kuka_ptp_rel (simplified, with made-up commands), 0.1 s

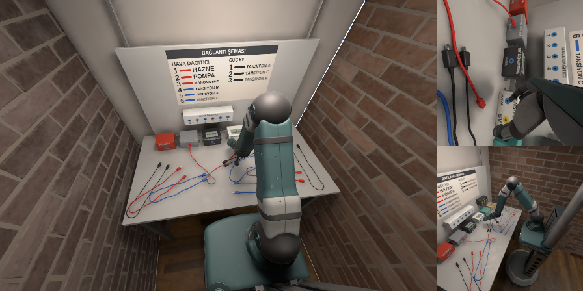R joints 1 41 124 -37 -55, 606 -29 80, 42 -50 -76, 77 64 -1, 40, tips 16 9 125, 15 84 126, 7 44 75. Torso joints 724. Base. Head -7 50. Camera 16 164 811, 64 -8 -77, -12 -99 0

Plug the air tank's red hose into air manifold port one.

PTP_REL {A1 -0.23, A2 1.20, A3 -0.10, A4 -1.09, A5 -0.05}
GRIP(32.6)
SET_thumb({thumb_x 0.0, thumb_y 3.0, thumb_z 0.0})
SET_index({index_x 0.0, index_y -2.1, index_z 0.0})
